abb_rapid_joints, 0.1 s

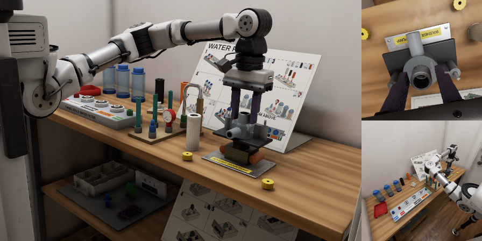R joints -5 107 79 95 72 99 -94, 598 -362 123, 0 0 -100, 0 100 0, 42. Torso joints 549. Base. Camera -127 -758 365, 73 61 -31, 65 -76 5
MoveAbsJ [-4.6,106.7,78.9,95.0,72.4,99.1,-93.6], vmax, fine, tool0;
g_MoveTo 41.7;
Set_torso [548.8];
Set_base [0.0,0.0,0.0];

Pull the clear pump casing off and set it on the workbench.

MoveAbsJ [-4.6,106.6,78.9,95.0,72.4,99.1,-93.1], vmax, fine, tool0;
g_MoveTo 17.7;
Set_base [0.0,-0.1,0.0];
